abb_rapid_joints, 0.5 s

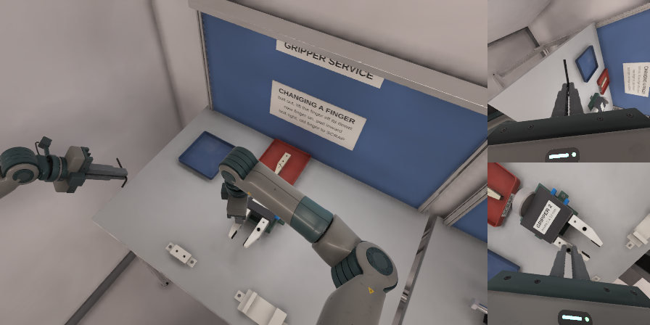R joints 64 24 -68 99 -113 103 151, 599 -94 77, 0 1 -100, -99 -12 0, 14. L joints 34 60 -36 115 72 -56 -95, 630 278 135, 50 -50 -71, 50 -50 71, 5. Torso joints 780. Base. Camera 215 -200 906, 57 14 -81, 22 -97 -1
T_ROB_R: MoveAbsJ [63.9,24.2,-67.8,99.2,-112.6,103.2,150.9], vmax, fine, tool0;
T_ROB_R: g_MoveTo 14.1;
T_ROB_L: MoveAbsJ [34.1,60.0,-36.1,115.4,71.8,-56.5,-95.1], vmax, fine, tool0;
T_ROB_L: g_MoveTo 4.7;
Set_torso [780.5];
Set_base [0.0,0.0,0.0];

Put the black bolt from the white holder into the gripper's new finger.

T_ROB_R: MoveAbsJ [69.0,25.9,-75.5,99.3,-108.3,97.2,85.5], vmax, fine, tool0;
T_ROB_R: g_MoveTo 17.4;
T_ROB_L: g_MoveTo 0.0;
Set_base [0.2,0.1,0.0];
